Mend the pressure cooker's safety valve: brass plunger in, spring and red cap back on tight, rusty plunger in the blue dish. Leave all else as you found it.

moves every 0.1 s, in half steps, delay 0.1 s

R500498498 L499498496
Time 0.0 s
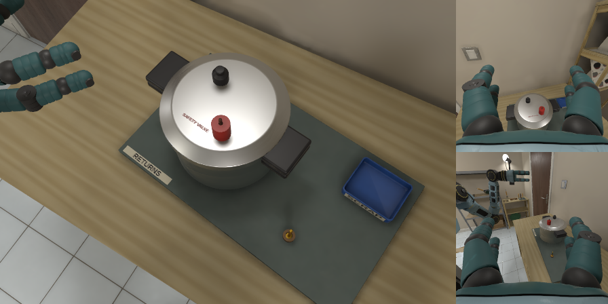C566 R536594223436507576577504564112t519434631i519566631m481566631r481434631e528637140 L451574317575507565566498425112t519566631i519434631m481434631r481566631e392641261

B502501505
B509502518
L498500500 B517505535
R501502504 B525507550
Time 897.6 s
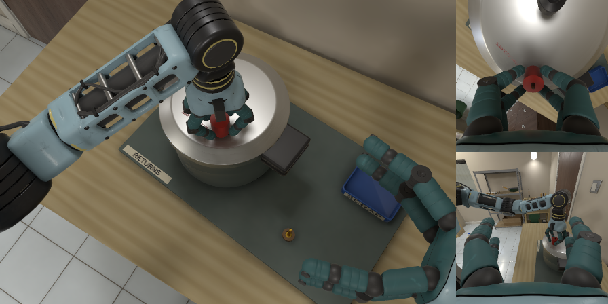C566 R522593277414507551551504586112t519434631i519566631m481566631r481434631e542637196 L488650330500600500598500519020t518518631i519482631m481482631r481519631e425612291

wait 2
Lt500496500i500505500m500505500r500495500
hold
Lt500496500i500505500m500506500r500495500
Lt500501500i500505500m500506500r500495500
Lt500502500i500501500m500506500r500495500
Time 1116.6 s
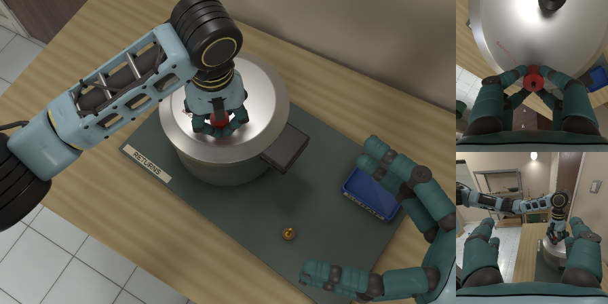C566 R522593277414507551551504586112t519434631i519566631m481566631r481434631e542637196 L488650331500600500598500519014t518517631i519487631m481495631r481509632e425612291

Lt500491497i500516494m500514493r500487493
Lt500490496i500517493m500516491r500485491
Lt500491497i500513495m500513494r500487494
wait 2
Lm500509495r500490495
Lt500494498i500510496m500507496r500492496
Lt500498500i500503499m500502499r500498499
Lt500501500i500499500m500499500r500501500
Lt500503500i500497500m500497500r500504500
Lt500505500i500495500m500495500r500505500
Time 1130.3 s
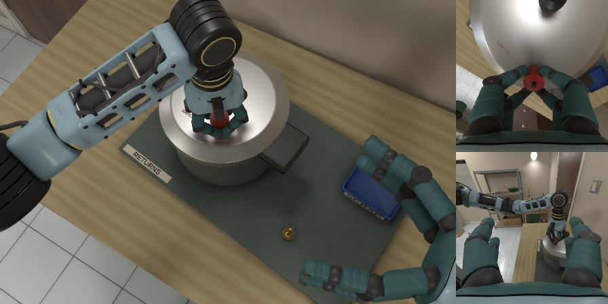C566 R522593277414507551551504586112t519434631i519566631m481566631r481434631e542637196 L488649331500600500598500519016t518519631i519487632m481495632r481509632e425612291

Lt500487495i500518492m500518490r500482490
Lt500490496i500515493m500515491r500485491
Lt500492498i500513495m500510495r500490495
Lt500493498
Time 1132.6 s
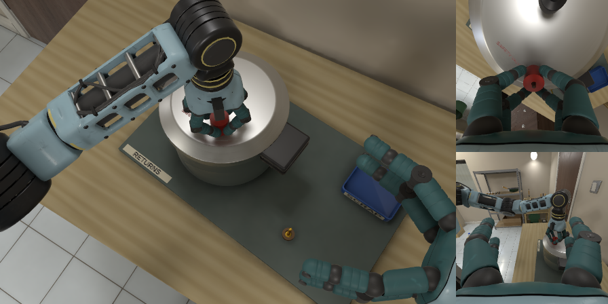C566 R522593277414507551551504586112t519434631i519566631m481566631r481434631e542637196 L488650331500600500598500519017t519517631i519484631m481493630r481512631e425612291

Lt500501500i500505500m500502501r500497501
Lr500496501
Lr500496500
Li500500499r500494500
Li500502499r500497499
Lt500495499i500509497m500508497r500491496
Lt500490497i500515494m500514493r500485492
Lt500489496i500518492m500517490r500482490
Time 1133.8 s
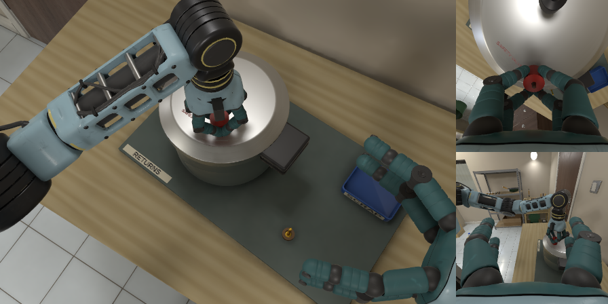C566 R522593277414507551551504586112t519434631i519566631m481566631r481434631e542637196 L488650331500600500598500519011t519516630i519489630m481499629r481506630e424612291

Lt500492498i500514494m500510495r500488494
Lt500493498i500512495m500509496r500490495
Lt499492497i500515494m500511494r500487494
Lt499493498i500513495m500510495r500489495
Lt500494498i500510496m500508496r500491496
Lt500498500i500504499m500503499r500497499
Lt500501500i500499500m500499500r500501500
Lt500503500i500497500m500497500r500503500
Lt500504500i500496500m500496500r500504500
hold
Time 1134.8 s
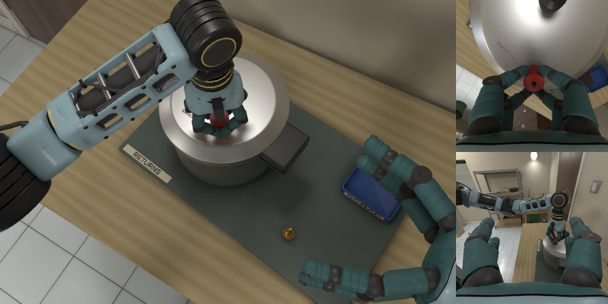C566 R522593277414507551551504586112t519434631i519566631m481566631r481434631e542637196 L488650331500600500598500519017t519519631i519486631m481497630r481508630e425612291

Lm500496500r500504500
Lt500498500r500504500
Lt500495500r500503500
hold
hold
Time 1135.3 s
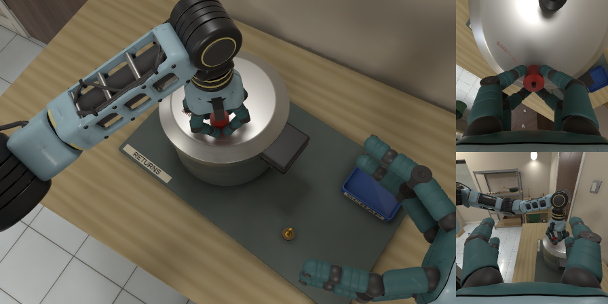C566 R522593277414507551551504586112t519434631i519566631m481566631r481434631e542637196 L488650331500600500598500519017t519517631i519484631m481493630r481512630e425612291

Li500500499
Lt499500500i500505500m500501502r500497501
hold
Lm500502501r500496500
Li500499500r500494500
hold
Lt500497499i500505498m500504498r500496498
Lt500493497i500512495m500511495r500490494
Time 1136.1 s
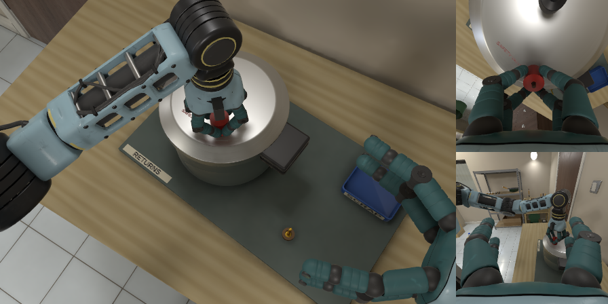C566 R522593277414507551551504586112t519434631i519566631m481566631r481434631e542637196 L488650331500600500598500519014t519517631i519487631m481495631r481509632e425612291

Lt500489496i500518493m500516492r500484492
Lt500492497i500513495m500512494r500487494
Lt500492497i500513495
Lt500490497i500515494m500510495r500489495
Lt499492497i500512495m500508495r500491495
Li500513495m500509495r500490495
Lt499491497i500515494m500511494r500488494
Lt500490496i500516492m500512493r500487493
Lt500491497i500515493m500511494r500488494
Lt500492497i500513494m500509495r500490495
Lt500496499i500506498m500504498r500495498
Lt499500500i500500501m500499500r500499500
Lt500502500i500498500m500498500r500502500
Lt500504500i500496500m500496500r500504500
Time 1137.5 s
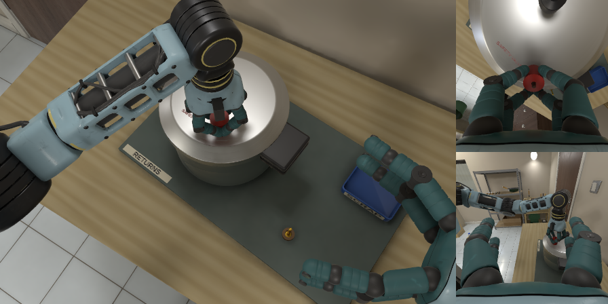C566 R522593277414507551551504586112t519434631i519566631m481566631r481434631e542637196 L488650331500600500598500519014t519518631i519487631m481498630r481507630e424612291

Lr500504500
Lm500496500r500504500
Lm500497500r500504500
Lt500497500
Lt500496500r500502500
Lr500501500
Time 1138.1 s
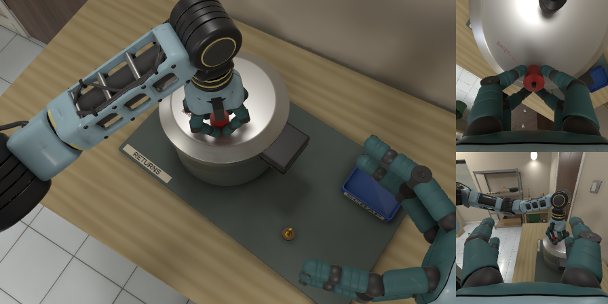C566 R522593277414507551551504586112t519434631i519566631m481566631r481434631e542637196 L488650331500600500598500519017t519518631i519484631m481494629r481512630e424612291

hold
Lt500498499
Lt499500500i500506500m500501502r500498501
Lt499501500
Li500506500m500502502r500497501
Li500500499m500502500r500496500
Lr500494500
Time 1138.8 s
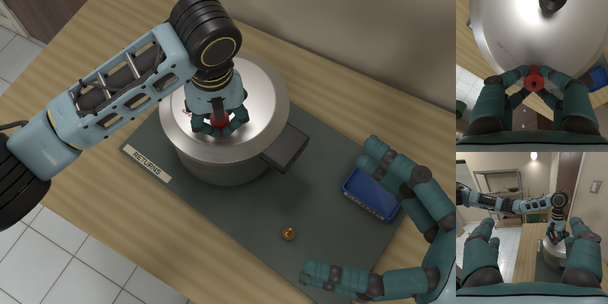C566 R522593277414507551551504586112t519434631i519566631m481566631r481434631e542637196 L488649331500600500598500519015t518519631i519487632m481495631r481510632e424612291

hold
Lt500496499i500509497m500507497r500494497
Lt500492497i500516494m500514493r500489493
Li500516494r500488493
hold
Lt500492497r500489495
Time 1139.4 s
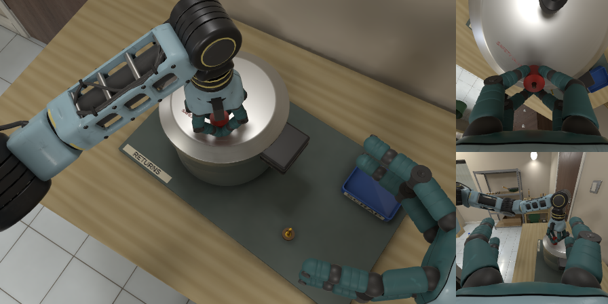C566 R522593277414507551551504586112t519434631i519566631m481566631r481434631e542637196 L488650331500600500598500519011t519517630i519490631m481500629r481506630e424612291

Lt500491497i500516493r500488494
Lt500490497i500518492m500511494r500487494
Lm500512493r500486493
Lt500492497i500515493m500511494r500488494
Lt500491497i500517492m500513493r500486493
Lt499490496r500485492
Li500518492m500513492
Lt500493497i500514494m500510494r500489494
Lt500498499i500505498m500504498r500496498
Lt500501500i500499500m500499500r500501500
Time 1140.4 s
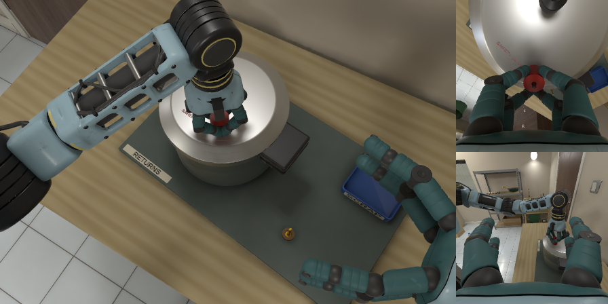C566 R522593277414507551551504586112t519434631i519566631m481566631r481434631e542637196 L488650331500600500598500519013t519518630i519489631m481499629r481507630e424612291

Lt500503500i500497500m500497500r500504500
Lt500504500i500496500m500496500r500504500
Lt500503500
Lm500497500r500503500
Lt500497500
Lt500495500
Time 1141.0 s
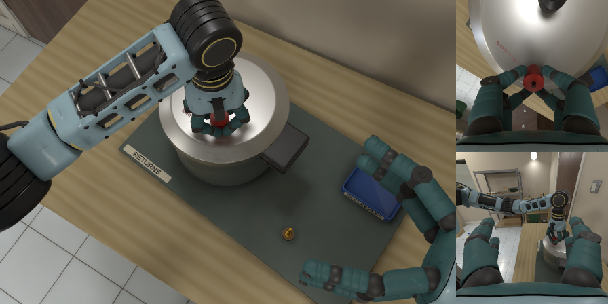C566 R522593277414507551551504586112t519434631i519566631m481566631r481434631e542637196 L488650331500600500598500519019t519521630i519485631m481495629r481511630e425612291

Lt500495500r500502501
Lr500501501
hold
Lt499501501i500505500m500500502r500497501
Lt499502501m500501502
Li500506499r500496500
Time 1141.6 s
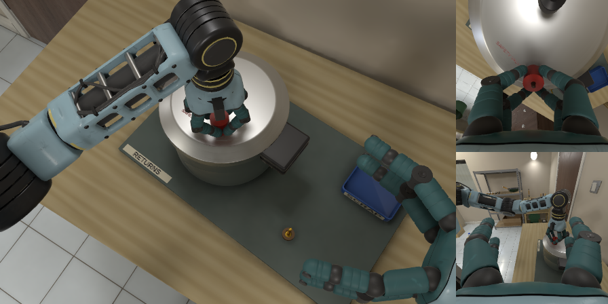C566 R522593277414507551551504586112t519434631i519566631m481566631r481434631e542637196 L488649331500600500598500519015t519518631i519487632m481495630r481511631e424612291

Li500500499r500494500
Lt500497499i500504498m500502499r500496498
Lt500492497i500511496m500509495r500490495
Lt500489496i500517493m500515492r500485492
Lt500492497i500514494m500512494r500487494
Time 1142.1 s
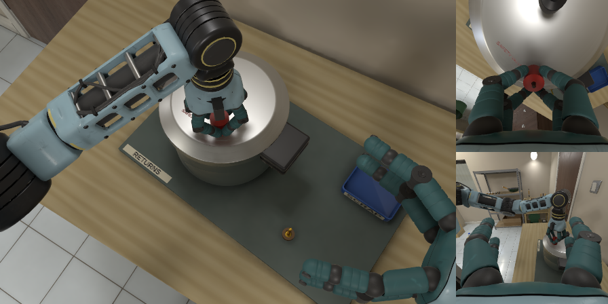C566 R522594277414507551551504586112t519434631i519566631m481566631r481434631e542637196 L488650331500600500598500519012t518517631i519489631m481496630r481509631e424612291

Li500513495m500509496r500490496
Lt500491497i500514494m500508496r500490495
Lt500492498i500513495m500506497r500492497
Lt500493498i500512495m500508496r500491496
Lt500492497i500514493m500510494r500489494
Lt500491496i500516492m500511493r500487493
Lt499492497i500514494m500510495r500489494
hold
Lt499493498i500512495m500508496r500491495
Lt500497499i500506498m500504498r500495498
Lt501500500i500501500m500500499r500500501
Lt500502500i500498500m500498500r500502500
Lt500503500i500496500m500496500r500504500
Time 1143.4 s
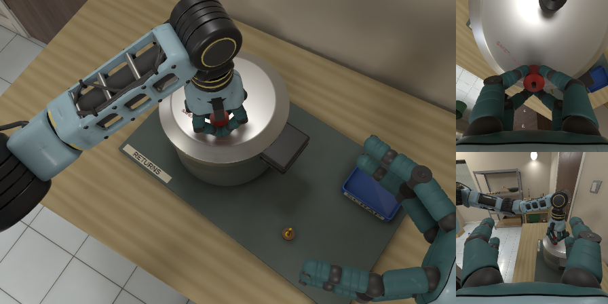C566 R522593277414507551551504586112t519434631i519566631m481566631r481434631e542637196 L488650331500600500598500519015t519518631i519487631m481498629r481507630e424612291

hold
Lt500502500m500497500r500504500
Lt500500499i500499499m500497500
Lt500497500
Lt500495500r500502500
hold
Lr500501500
Lm500501500
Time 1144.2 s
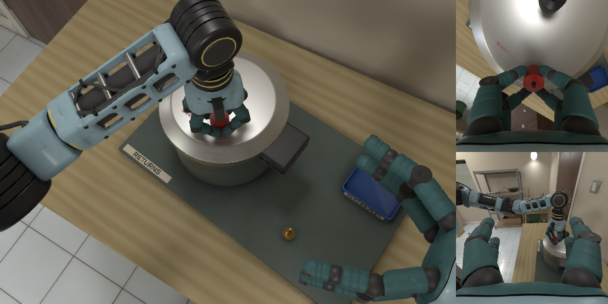C566 R522593277414507551551504586112t519434631i519566631m481566631r481434631e542637196 L488650331500600500598500519016t519517631i519485630m481494629r481511630e425612291

Lt499501501i500503501m500501502r500498502
hold
Li500504501m500502501r500497501
Li500505500r500494500
Lt500496499i500503499m500503499r500495498
Lt500492497i500509496m500509496r500489495
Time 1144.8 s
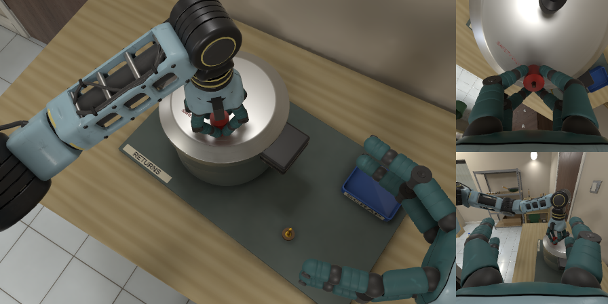C566 R522593277414507551551504586112t519434631i519566631m481566631r481434631e542637196 L488649331500600500598500519015t518518632i519488632m481495631r481509632e425612291

Lt500488495i500515492m500516491r500484491
Li500515493m500514492r500485492
Lt500492497i500513494m500508495r500491495
Lt500493498i500511495m500508496r500491496
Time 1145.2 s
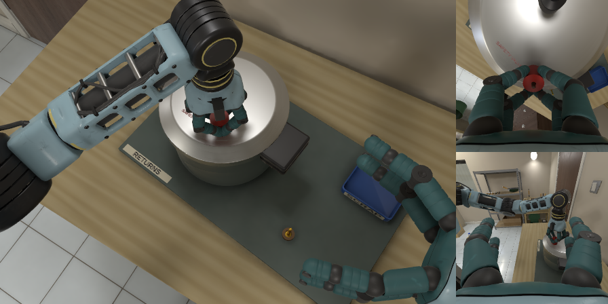C566 R522593277414507551551504586112t519434631i519566631m481566631r481434631e542637196 L488650331500600500598500519011t519516631i519489631m481499629r481505630e424612291

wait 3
Lt500494498i500508497m500506497r500493497
Lt500498500i500503499m500502499r500498499
Lt500501500i500499500m500499500r500501500
Lt500503500i500497500m500497500r500503500
Lt500504500i500496500m500496500r500504500
hold
Lm500497500r500503500
Lt500498500m500498500r500502500
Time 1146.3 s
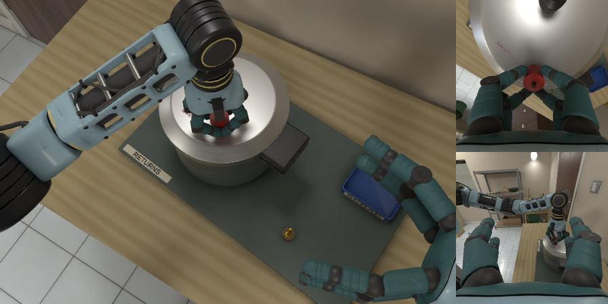C566 R522593277414507551551504586112t519434631i519566631m481566631r481434631e542637196 L488650331500600500598500519020t519521631i519484631m481495629r481509630e424612291

Lt500496500r500502500
Lr500502500
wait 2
Lt499500500i500505500m500501502r500499502
hold
Li500505500m500502501r500497501
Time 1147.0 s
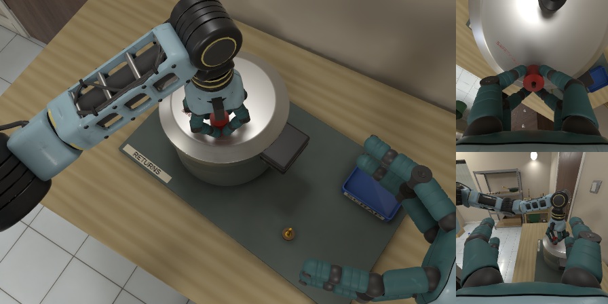C566 R522593277414507551551504586112t519434631i519566631m481566631r481434631e542637196 L488650331500600500598500519016t519518631i519486631m481494631r481510631e425612291

Li500501500m500502500r500495500
Lt500497499i500503499m500503499r500497499
Lt500493498i500510496m500509496r500491496
Lt500489496i500516493m500515492r500485492
Lt500488495i500518491m500517490r500482490
Lt500492497i500513495m500510495r500489495
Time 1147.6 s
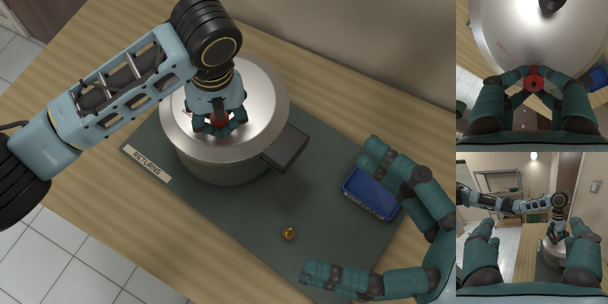C566 R522593277414507551551504586112t519434631i519566631m481566631r481434631e542637196 L488650331500600500598500519010t519516630i519489630m481499629r481505630e425612291

Li500512495m500508496
hold
Lt499492497i500514494m500510495r500489494
Lt499493498i500512495m500508496r500490495
Lt499492498i500513495m500509496
Lt500493498i500512495m500508496
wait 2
Lt500496499i500506498m500504498r500495498
Lt499500500i500501500m500501500r500500499
Lt500502500i500498500m500498500r500502500
Lt500504500i500496500m500496500r500504500
Lt500504500i500496500m500495500r500504500
Lr500504500
Lt499500500m500496500r500504500
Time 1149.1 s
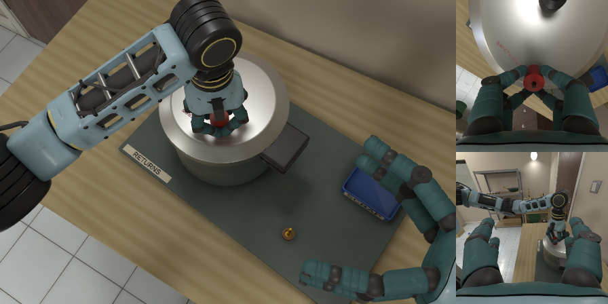C566 R522593277414507551551504586112t519434631i519566631m481566631r481434631e542637196 L488650331500600500598500519020t519521631i519485631m481495630r481509630e424612291

Lt500496500
Lm500499500
hold
Lm500501500
Lt500498499
Lt499500500i500506500m500502502r500498502
